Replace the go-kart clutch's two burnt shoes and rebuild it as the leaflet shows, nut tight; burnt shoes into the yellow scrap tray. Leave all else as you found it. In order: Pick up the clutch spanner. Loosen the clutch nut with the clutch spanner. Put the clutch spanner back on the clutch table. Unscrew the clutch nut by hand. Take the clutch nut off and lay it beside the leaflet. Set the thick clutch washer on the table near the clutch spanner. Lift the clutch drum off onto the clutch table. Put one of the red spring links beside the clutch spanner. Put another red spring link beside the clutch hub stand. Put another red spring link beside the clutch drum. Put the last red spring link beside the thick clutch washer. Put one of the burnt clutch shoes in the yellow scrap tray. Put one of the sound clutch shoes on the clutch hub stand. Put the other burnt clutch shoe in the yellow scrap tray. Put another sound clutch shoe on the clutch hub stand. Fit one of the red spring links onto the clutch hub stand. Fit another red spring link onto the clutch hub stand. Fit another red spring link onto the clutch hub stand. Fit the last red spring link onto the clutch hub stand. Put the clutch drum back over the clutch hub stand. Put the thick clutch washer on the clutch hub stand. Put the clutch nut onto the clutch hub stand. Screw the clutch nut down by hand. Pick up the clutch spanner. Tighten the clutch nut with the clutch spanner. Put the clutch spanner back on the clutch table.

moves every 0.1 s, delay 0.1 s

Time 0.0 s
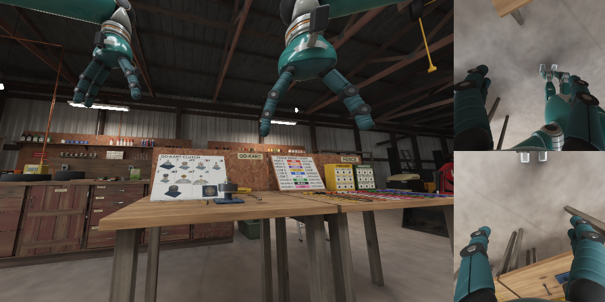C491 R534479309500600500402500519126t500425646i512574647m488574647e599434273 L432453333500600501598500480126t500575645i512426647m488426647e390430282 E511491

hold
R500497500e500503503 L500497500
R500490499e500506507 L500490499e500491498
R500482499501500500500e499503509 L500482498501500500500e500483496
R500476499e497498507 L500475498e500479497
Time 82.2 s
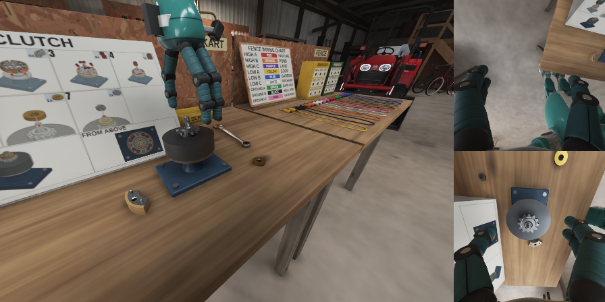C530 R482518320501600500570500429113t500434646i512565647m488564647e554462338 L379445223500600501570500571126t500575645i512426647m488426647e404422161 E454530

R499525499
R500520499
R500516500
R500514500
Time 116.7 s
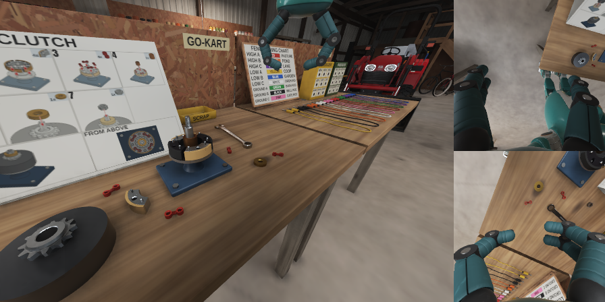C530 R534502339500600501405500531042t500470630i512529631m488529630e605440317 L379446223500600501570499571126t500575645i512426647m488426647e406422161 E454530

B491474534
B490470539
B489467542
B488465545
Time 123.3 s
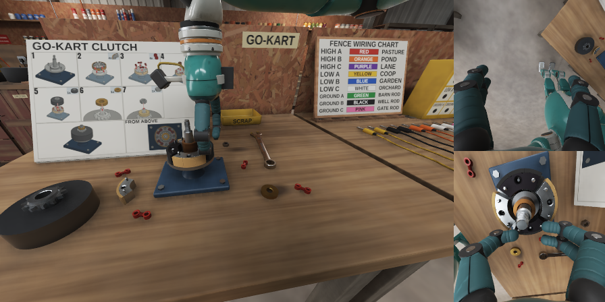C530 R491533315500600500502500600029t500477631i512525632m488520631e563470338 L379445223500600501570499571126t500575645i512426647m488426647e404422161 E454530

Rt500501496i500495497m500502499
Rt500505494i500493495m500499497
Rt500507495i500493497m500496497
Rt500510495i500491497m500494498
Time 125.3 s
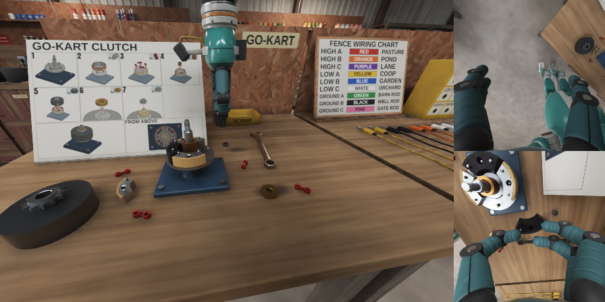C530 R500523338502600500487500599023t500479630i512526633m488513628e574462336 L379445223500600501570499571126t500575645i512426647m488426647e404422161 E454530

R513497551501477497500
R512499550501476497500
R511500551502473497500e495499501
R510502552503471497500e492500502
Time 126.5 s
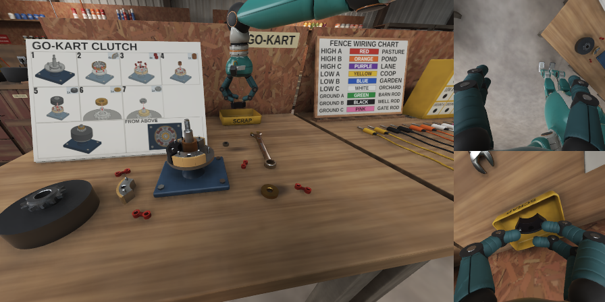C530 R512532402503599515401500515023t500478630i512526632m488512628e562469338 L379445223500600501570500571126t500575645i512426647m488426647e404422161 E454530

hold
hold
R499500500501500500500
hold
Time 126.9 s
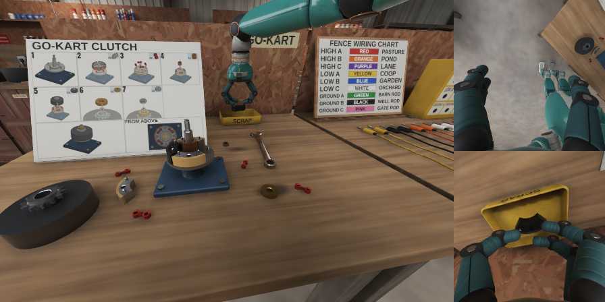C530 R512534404501598517400500506023t500478630i512526632m488512628e561470338 L379445223500600501570499571126t500575645i512426647m488426647e404422161 E454530

R500504499
R499511497500499500500
R499517497
R500519498
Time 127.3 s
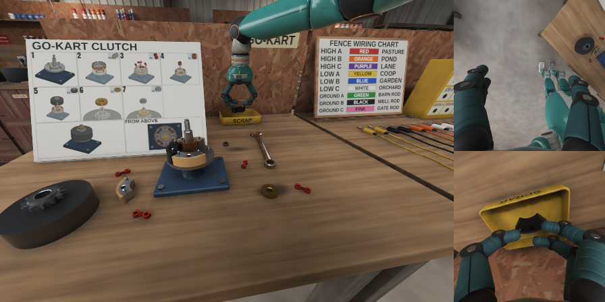C530 R512537404501598518400501505023t500478630i512526632m488512628e561472338 L379445223500600501570499571126t500575645i512426647m488426647e404422161 E454530

R500518500
R500514500
R500509500
hold
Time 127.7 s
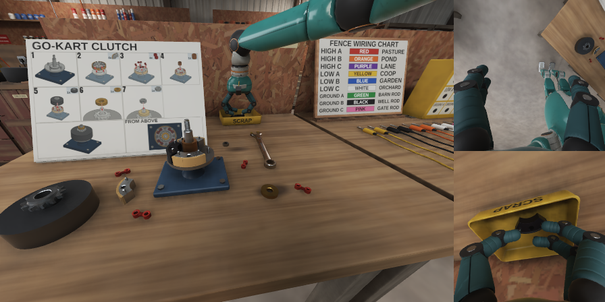C530 R512545403501598518400500505023t500478630i512526632m488512628e561475338 L379445223500600501570499571126t500575645i512426647m488426647e404422161 E454530

hold
R500500500t500506497i500488494
Rt500502499i500496498
R500500500500499500500t500499500i500501500m500501500
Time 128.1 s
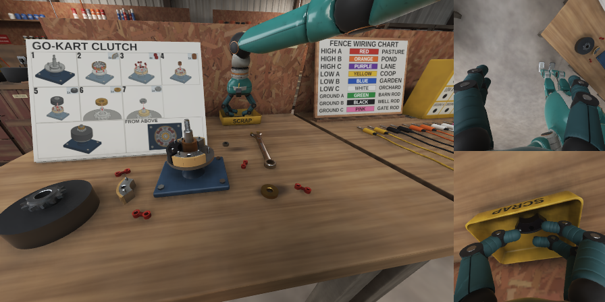C530 R512545404501598518400500505023t500478630i512525632m488512628e561476338 L379445223500600501570499571126t500575645i512426647m488426647e404422161 E454530

R500498500t500498500i500503500m500502500
R500493500t500496500i500504500m500504500
R500486499t500492500i500508501m500514502
R501481496t500493499i500504499m500514502
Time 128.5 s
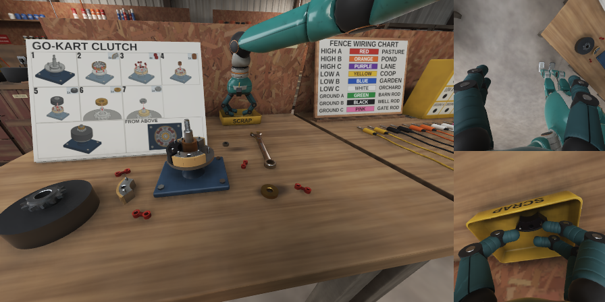C530 R512543404501598518400500504029t500475630i512528632m488515628e561474338 L379445223500600501570499571126t500575645i512426647m488426647e404422161 E454530

R504478491500501501500t500496499i500500499m500511502
R506474479499504501500e522480498
R506469468498508500500i500498499m500503501
R503468461498509500500
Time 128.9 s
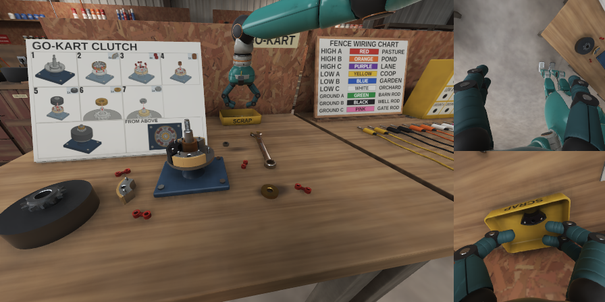C530 R514532397501598517400500508042t500470629i512530631m488528630e571466337 L379445223500600501570499571126t500575645i512426647m488426647e405422161 E454530

R499471457497509500500
R494472455497510500500
R491474455497510500500
R487477454497510501500
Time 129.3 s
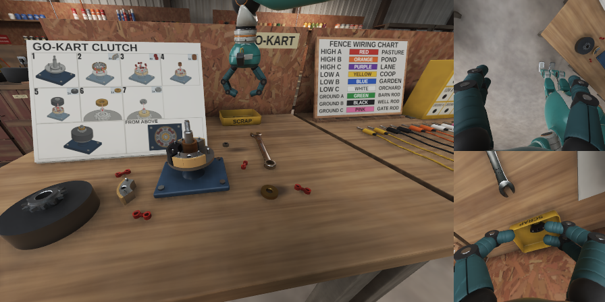C530 R513520378503599514403500523042t500470629i512529631m488529631e578460335 L379446223500600501570499571126t500575645i512426647m488426647e404422161 E454530

R483480454498510501500
R480483453498510500500
R477486455497510500500e488494503
R474489455497510501500e483496504
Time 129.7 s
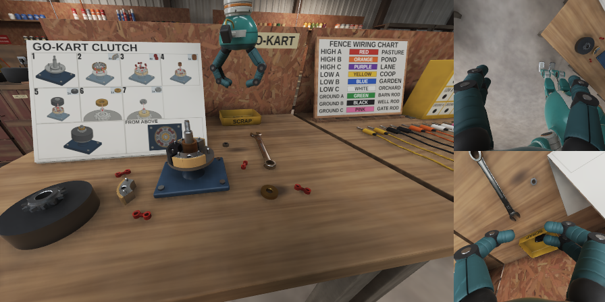C530 R505511358504599511407500537042t500470629i512529631m488529631e575457335 L379446223500600501570499571126t500575645i512426647m488426647e404422161 E454530

R473493456498510501500
R471496457498510501500
R469501457498510501500
R467505459498510501500
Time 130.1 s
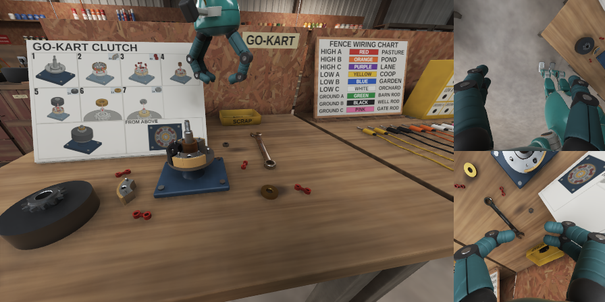C530 R493509338504600508414500551042t500470629i512529631m488529631e563458338 L379446223500600501570500571126t500575645i512426647m488426647e404422161 E454530

R466509461498510501500
R465513463498510502500
R465517465498509502500
R465522468498509502500e461513496
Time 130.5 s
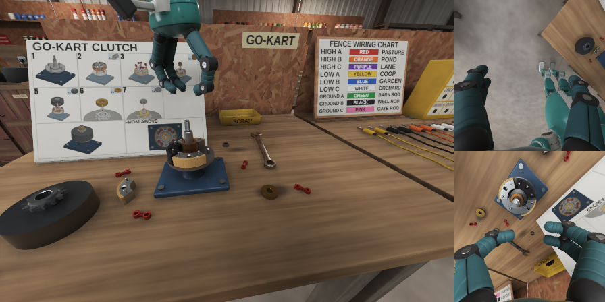C530 R478513321503600505422500563042t500470629i512529631m488529631e546464338 L379446223500600501570500571126t500575645i512426647m488426647e404422161 E454530

R465527471499510502500
R467530474499510502500
R468534476499509502500
R470538480499509502500
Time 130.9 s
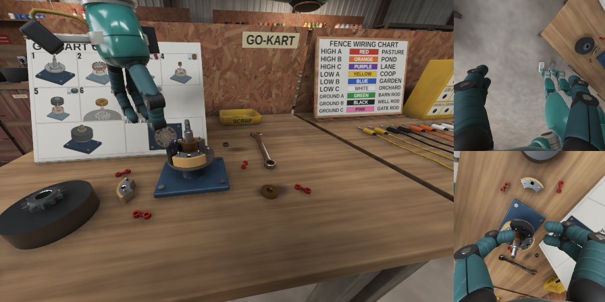C530 R463525308502600502432500574042t500470629i512529631m488529631e530472334 L379446223500600501570500571126t500575645i512426647m488426647e404422161 E454530

R474540485499509502500
R481534490499508502500
R488526494499506502500
R494515498499504501500
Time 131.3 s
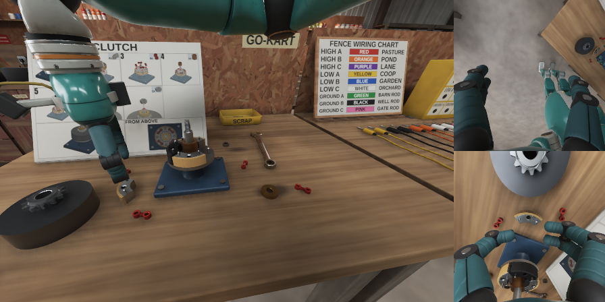C530 R453541302500600500442500582042t500470629i512529631m488529631e522481330 L379446223500600501570500571126t500575645i512426647m488426647e404422161 E454530

R499505500
hold
hold
R502504498
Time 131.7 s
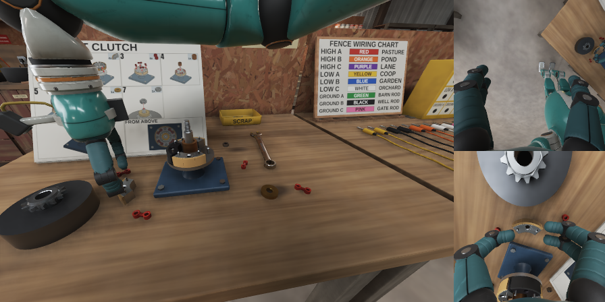C530 R452543302500600500444500583042t500470629i512529631m488529631e522482330 L379446223500600501570499571126t500575645i512426647m488426647e404422161 E454530

R504508497
R503509498
R501508500
hold
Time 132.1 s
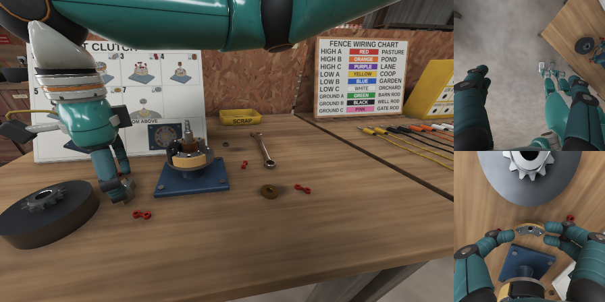C530 R453547301500600500444500583042t500470629i512529631m488529631e522484330 L379446223500600501570499571126t500575645i512426647m488426647e404422161 E454530

hold
R500500500
hold
Rt500505500i500496500m500496500
Rt500513500i500488500m500488500
Ri500488500m500488500
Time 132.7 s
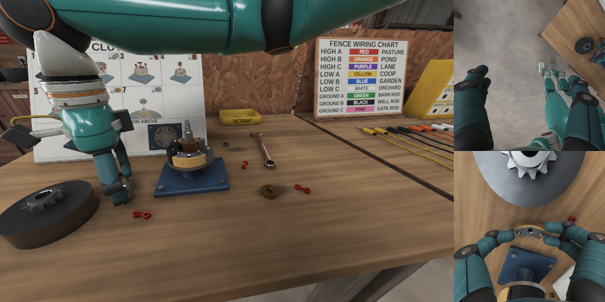C530 R453547301500600500444500583037t500472629i512527631m488527631e522484330 L379446223500600501570499571126t500575645i512426647m488426647e404422161 E454530

Rt500509500i500489500m500495500
Rt500499497i500501499m500496497
Rt500502495i500501498m500493495
Rt500505495i500500498m500490495
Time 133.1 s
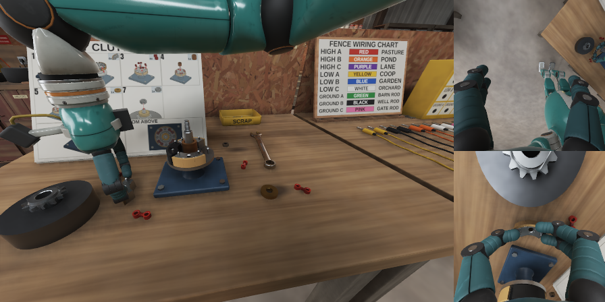C530 R453547301500600500444500583028t500476630i512518630m488524631e522484330 L379446223500600501570499571126t500575645i512426647m488426647e404422161 E454530

Ri500498498m500492497
Rt500510497i500495499m500490497
Rm500489497
Rm500488496
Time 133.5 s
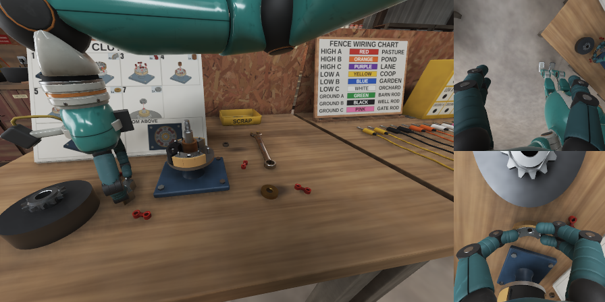C530 R453547301500600500444500583027t500476629i512515628m488524631e522484330 L379445223500600501570499571126t500575645i512426647m488426647e404422161 E454530

hold
R500499500
R500497500
R500493500t500510495i500498500m500486495e499493502
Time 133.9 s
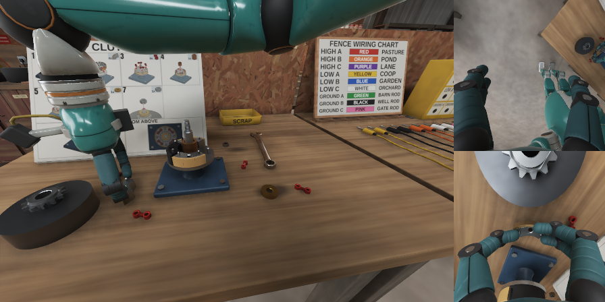C530 R453547301500600500444500583025t500477630i512513628m488525632e522484330 L379446223500600501570499571126t500575645i512426647m488426647e404422161 E454530

R500489500500498500500
R501485500501491500500
R504480501500482500500
R509472502500471500500t500509496m500484493
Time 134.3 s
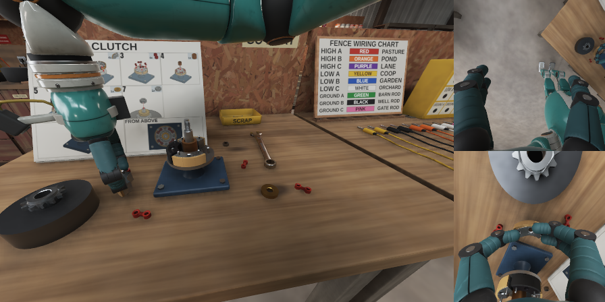C530 R454540301500600500433500574024t500478630i512512628m488525633e523479331 L379445223500600501570499571126t500575645i512426647m488426647e404422161 E454530

R515466503500464500500
R521463504500460499500
R525462505500458499500
R527465506499458499500
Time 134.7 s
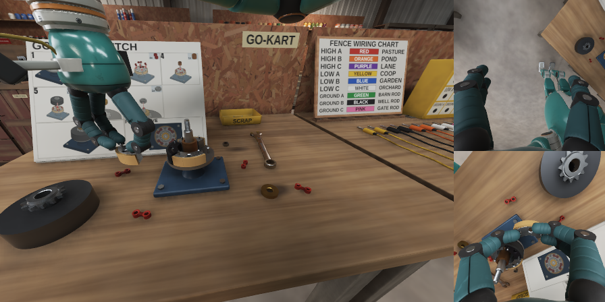C530 R463524303499600501403499524024t500477630i512512628m488525633e531470335 L379445223500600501570499571126t500575645i512426647m488426647e404422161 E454530

R528469507499458499500
R528473508500458499500e528482506
R528477509500458499500e529484505
R527482510500458500500e528489503
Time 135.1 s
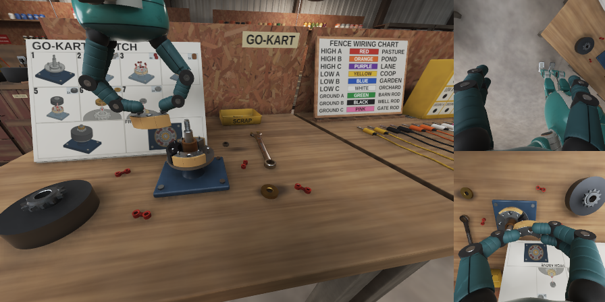C530 R475512306499600500408500461024t500477630i512512628m488525633e543462338 L379445223500600501570499571126t500575645i512426647m488426647e404422161 E454530

R526489510499458499500e529494503
R524496510500458499500
R522502510500458499500
R519510511500458499500
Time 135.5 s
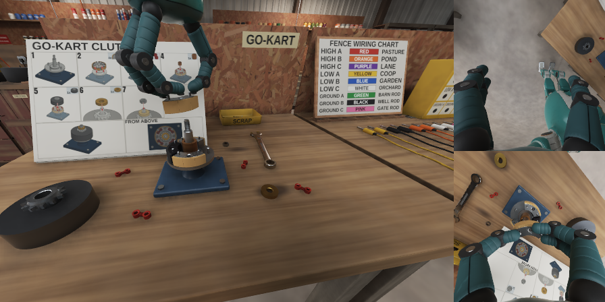C530 R486510311500600500449500414024t500477630i512512628m488525633e555461338 L379445223500600501570499571126t500575645i512426647m488426647e404422161 E454530

R516517511500458500500
R511526509500458500500
R506532508500461500500
R503532506500468499500
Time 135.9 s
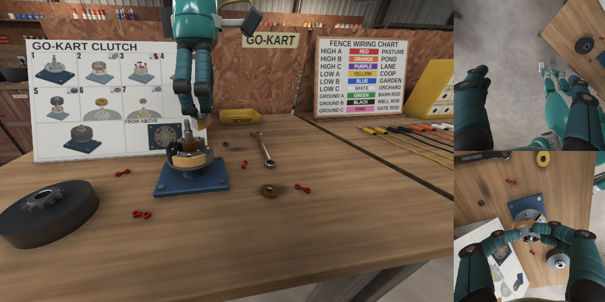C530 R491521315500600500509500400024t500477630i512512628m488525633e562466338 L379445223500600501570499571126t500575645i512426647m488426647e404422161 E454530

R501526504500476499500
R500514501500486500500
R500504500
hold
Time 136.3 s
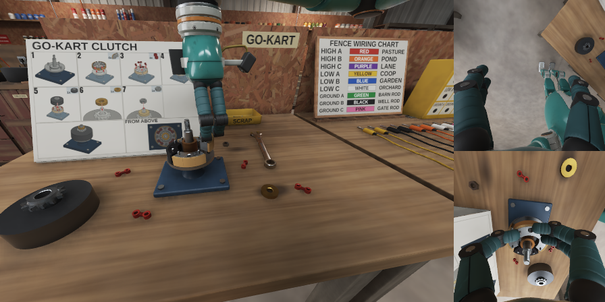C530 R491528316500600500531500405024t500477630i512512628m488525633e563470338 L379445223500600501570499571126t500575645i512426647m488426647e404422161 E454530

hold
hold
R499501501500500498500
R498502501501500497500
R498504501501500497500t500509497m500484492
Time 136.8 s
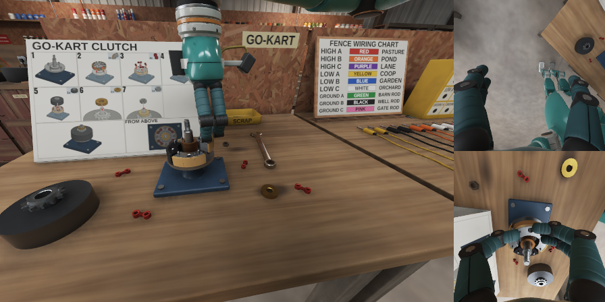C530 R491529316502600500531499405024t500477630i512512628m488525633e561470338 L379445223500600501570499571126t500575645i512426647m488426647e404422161 E454530

R499505501
R500505500
R500505500
R500505500
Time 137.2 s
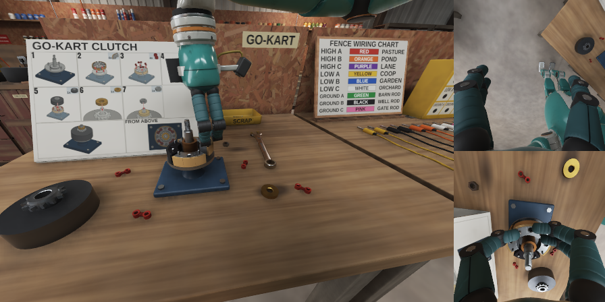C530 R491531316504600501531499405024t500477631i512512628m488524632e560472338 L379445223500600501570499571126t500575645i512426647m488426647e404422161 E454530

R500504500
hold
hold
Rt500508496m500487494
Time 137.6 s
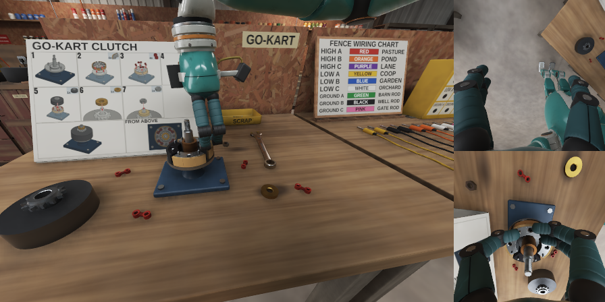C530 R491532316504600501531499405024t500477631i512512628m488524632e560472338 L379445223500600501570499571126t500575645i512426647m488426647e404422161 E454530

Rt500504498m500494498
Rt500499500m500501500
R500498500t500498500i500502500m500502500
R500492500t500496500i500504500m500504500
R499483500t500492500i500513501m500508499e498489500
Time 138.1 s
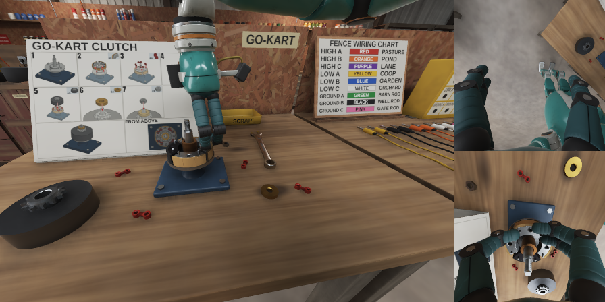C530 R491531316504600501531499405026t500476631i512512628m488525632e560471338 L379445223500600501570499571126t500575645i512426647m488426647e404422161 E454530

R495474498500501500500i500514502m500505499e494485501
R490469495500503500500t500496499i500512502m500501499
R481476493500508501500t500499499
R471485494500513502500t500501499
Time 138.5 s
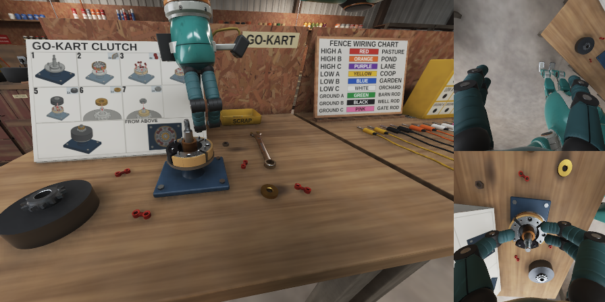C530 R488520315504600501528500404042t500469631i512527630m488530631e555466339 L379445223500600501570500571126t500575645i512426647m488426647e404422161 E454530

R468504496499516502500t500501499
R471518499500516502500
R481525500500513501500
R491525500500509501500
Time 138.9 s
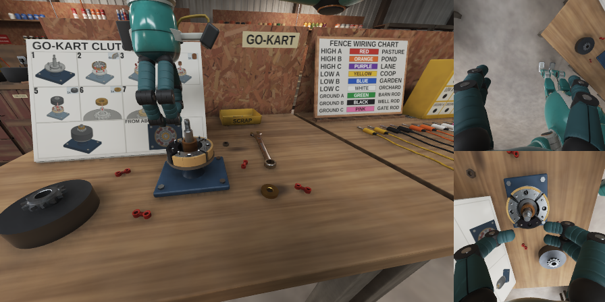C530 R475523314501600500505500400042t500470630i512528630m488529631e544471338 L379445223500600501570500571126t500575645i512426647m488426647e404422161 E454530

R497516500
hold
hold
hold
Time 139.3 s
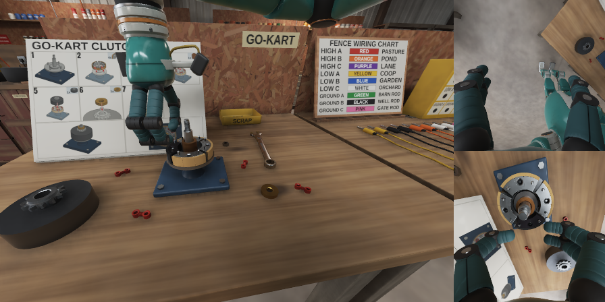C530 R473529314501600499499499400042t500470629i512528630m488529631e544473338 L379445223500600501570499571126t500575645i512426647m488426647e404422161 E454530

R500504500501498501500
R501508501501497501500
R501510500
R500509500500499500500
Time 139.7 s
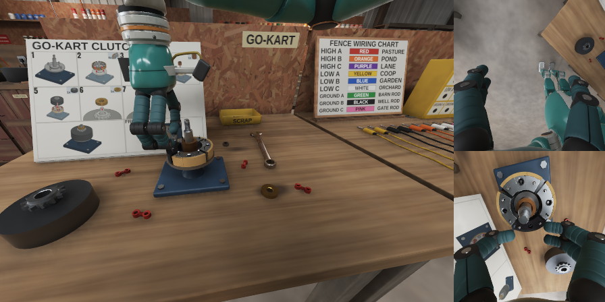C530 R474531314500600500502500400042t500470629i512528630m488529631e545474338 L379445223500600501570499571126t500575645i512426647m488426647e404422161 E454530

R500506500
hold
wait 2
Rt500509500i500492500m500491499
Rt500513500i500489500m500487499
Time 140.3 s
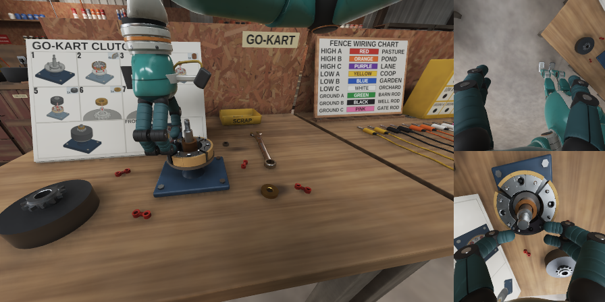C530 R474533314500600500503500400041t500470629i512528630m488529631e545475338 L379445223500600501570499571126t500575645i512426647m488426647e404422161 E454530

Ri500488501m500488500
Rt500498499i500499500m500501500
Rt500500497i500496497m500502499
Rt500504495i500494495m500499497
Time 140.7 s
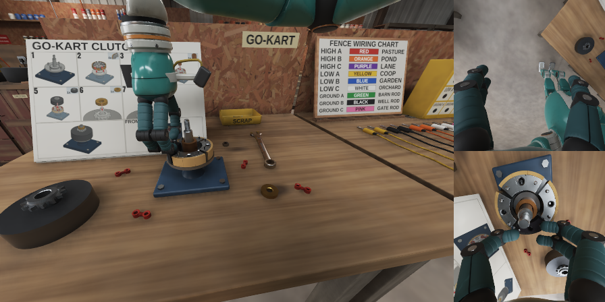C530 R474533314500600500503500400029t500475631i512524632m488520631e545475338 L379445223500600501570499571126t500575645i512426647m488426647e404422161 E454530

Rt500507496i500493496m500495497
Ri500493497
Rt500509497i500490497m500495499
Ri500489497
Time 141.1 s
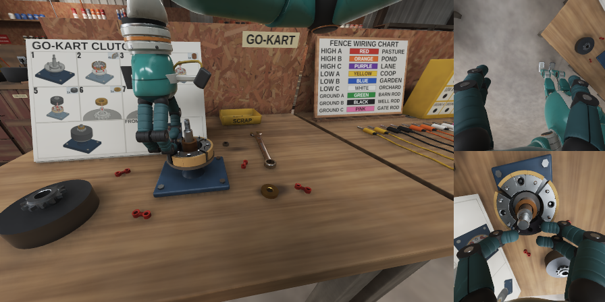C530 R474533314500600500502500400027t500476629i512524630m488516628e545475338 L379445223500600501570499571126t500575645i512426647m488426647e404422161 E454530

hold
Rt500509496i500487496m500498500
Rt500510496
R500500500
R500498500
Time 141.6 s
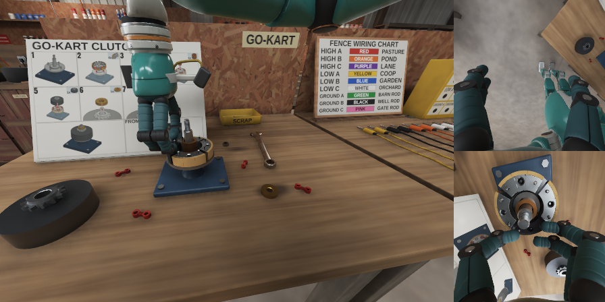C530 R474533314500600500502500400024t500477630i512524632m488512627e545475338 L379445223500600501570499571126t500575645i512426647m488426647e404422161 E454530

R500495500
R500490500
R500486500i500484493m500498500
R500484501
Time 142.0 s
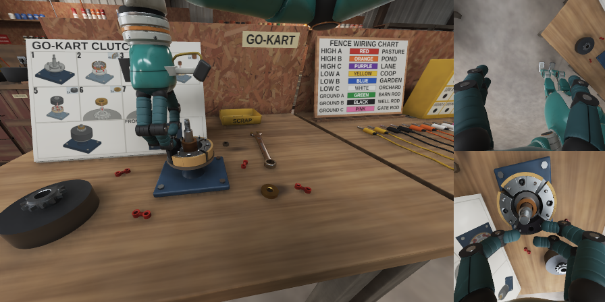C530 R474529314500600500503500400024t500478630i512525632m488512627e545473338 L379445223500600501570499571126t500575645i512426647m488426647e404422161 E454530

R501477502
R502466504
R506461510500501500500
R512463520500503500500e517477501
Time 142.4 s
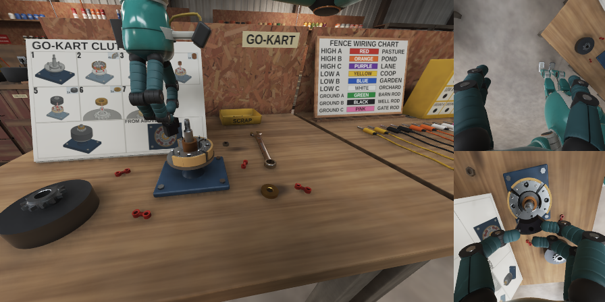C530 R475516316500600500502500400023t500477630i512525632m488511627e546467338 L379445223500600501570499571126t500575645i512426647m488426647e404422161 E454530

R518470530500507501500
R522479538500511503500
R525490543500514503500
R525495546501515503500
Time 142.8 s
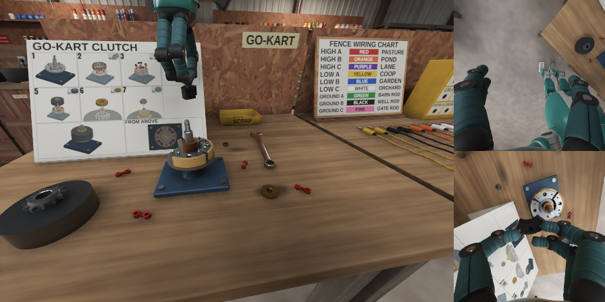C530 R484506332496600501487500401023t500477630i512525632m488510627e560461338 L379446223500600501570499571126t500575645i512426647m488426647e404422161 E454530

R524498547501515504500
R523501546501514504500
R522503546502515503500
R521505547502515503500
